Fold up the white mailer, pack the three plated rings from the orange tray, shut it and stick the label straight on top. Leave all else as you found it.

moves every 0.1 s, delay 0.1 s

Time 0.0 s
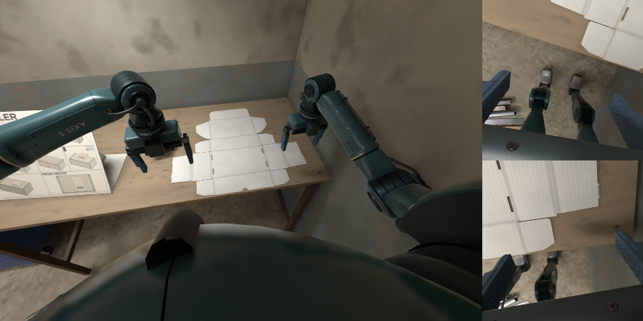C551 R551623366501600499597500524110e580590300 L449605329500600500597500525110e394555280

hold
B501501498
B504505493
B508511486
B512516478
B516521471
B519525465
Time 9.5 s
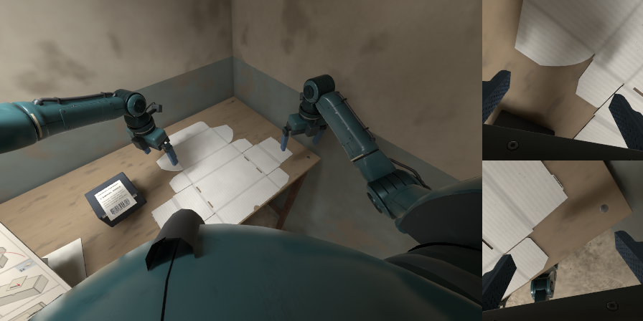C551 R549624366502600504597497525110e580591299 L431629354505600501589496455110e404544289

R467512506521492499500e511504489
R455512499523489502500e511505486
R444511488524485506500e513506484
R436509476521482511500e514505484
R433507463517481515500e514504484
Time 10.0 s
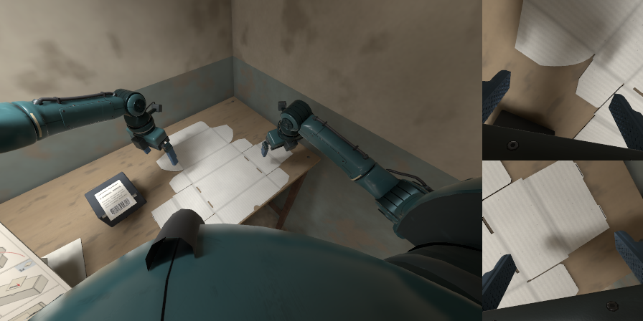C551 R528630366495591542591487540110e586593292 L431629354505600501589496455110e404544290

R437504455512481516500e513502485
R447502453508483516500e511502487
R462500462504488513500e509501491
R478499476502493508500e505500495
R492499490
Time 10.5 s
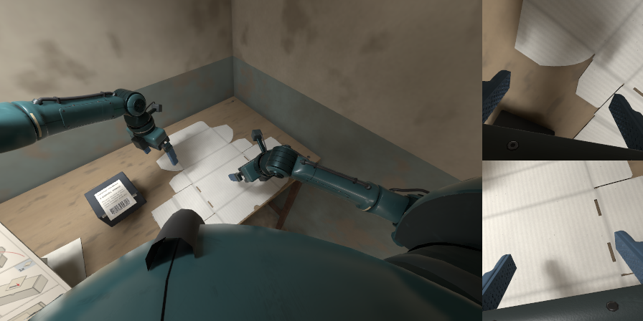C551 R501631346461577550578499562110e590594287 L431628354505600501589496455110e404543290

hold
hold
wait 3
R500500501
hold
hold
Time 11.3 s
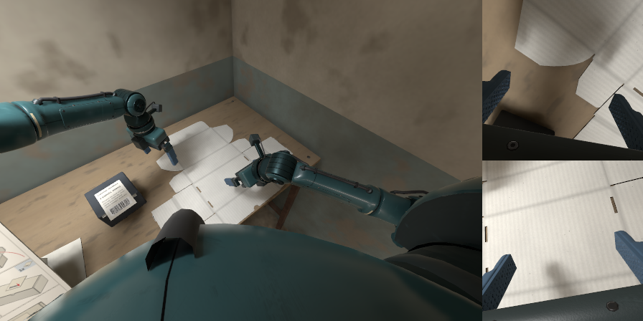C551 R500631345460576550578500563110e591594287 L431629354505600501589496455110e404544289

R500502500500500500490
R501513502
R502527503499500500485
R502535503
R501534503
R500526501
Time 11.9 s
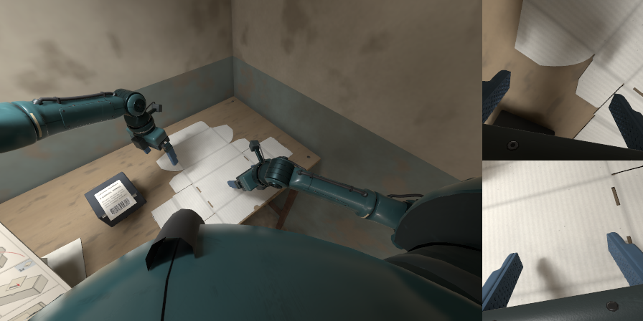C551 R501643346460577549578500563094e589597284 L431629354505600501589496455110e404544289

R501516500
R501512499
hold
hold
hold
R500512490 L499503499500501500500
